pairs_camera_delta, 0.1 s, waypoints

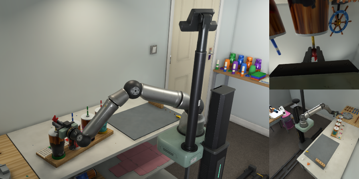R -436 187 1466, -79 -31 53, -61 29 -74, 15. Base. Camera 986, 2 -93 -38

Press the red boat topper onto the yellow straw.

position x=-1 y=-4 z=+0 rotation rx=-1.7 ry=+0.7 rz=-1.9 grip=-15 | base forward=+0 left=+0 turn_left=+0.0
